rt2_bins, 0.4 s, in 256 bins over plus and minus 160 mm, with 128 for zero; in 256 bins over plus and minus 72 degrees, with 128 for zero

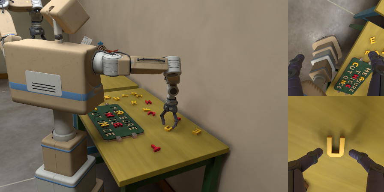R 342 -522 21, 0 1 -100, -34 -94 -1, 52, tips 0 -35 146, 0 34 146. L 322 382 403, 0 0 -100, 95 -31 0, 126, tips 0 75 146, 0 -74 147. Base. Camera -952 -719 701, 90 26 -36, 29 -95 5

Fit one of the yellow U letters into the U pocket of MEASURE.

0 129 128 126 128 128 128 149 128 128 128 128 128 128 128 128 128 128 128 128 0 128 128 128 128 128 128 128 128 128
